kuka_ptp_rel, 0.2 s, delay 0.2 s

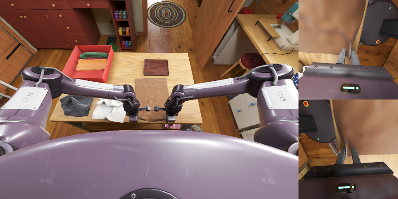R joints 73 33 -119 105 -55 -23 68, 326 -126 13, 2 1 -100, 100 1 2, 21. L joints 70 28 -115 102 -59 -25 72, 326 92 13, 3 0 -100, -100 -1 -3, 17. Torso joints 825. Base. Head 0 63. Camera 95 0 719, 46 0 -89, 0 -100 0

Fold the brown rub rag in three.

R: PTP_REL {A1 0.06, A2 0.08, A3 0.17, A4 -0.50, A5 0.04, A6 0.84, A7 -0.53}
R: GRIP(10.2)
L: PTP_REL {A1 0.08, A2 -0.05, A3 0.10, A4 -0.35, A5 0.02, A6 0.29, A7 -0.33}
L: GRIP(8.7)
